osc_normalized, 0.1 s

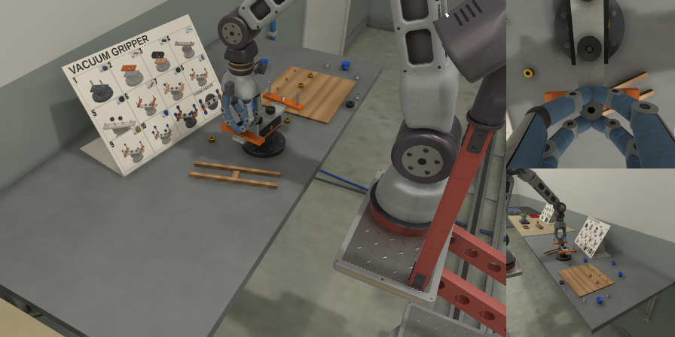R 723 22 124, 0 0 -100, -99 16 0, 0, tips 19 -4 146, 18 7 146, -18 6 146, -18 -5 146. Base. Camera 270 809 750, 36 -67 -65, -88 -47 0

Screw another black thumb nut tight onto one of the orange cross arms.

[-0.001, -0.001, -0.008, 0.000, 0.000, 0.000, 1.00, 0.000, 0.000, 0.000, 0.000, 0.000, 0.000, 0.000, 0.000, 0.000, 0.000, 0.000, 0.000, 0.000, 0.000, 0.000]
